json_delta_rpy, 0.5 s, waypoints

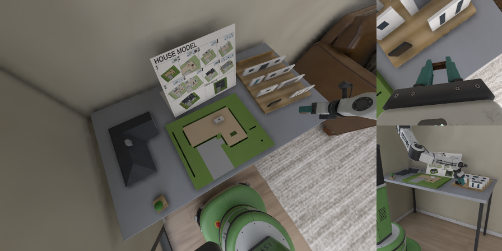R 475 -484 858, 38 -22 -90, -49 -87 0, 33. Base. Head -29 69. Camera 491 168 1404, 32 -17 -93, -48 -88 0

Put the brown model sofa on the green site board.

{"arm": {"position": {"x": 41.3, "y": 188.2, "z": -4.6}, "rotation": {"roll": 0.1, "pitch": 0.0, "yaw": 14.9}, "grip": 0.00}, "base": {"forward": 0.1, "left": 0.2, "turn_left": 0.0}, "head": {"pan": -0.1, "tilt": -0.1}}
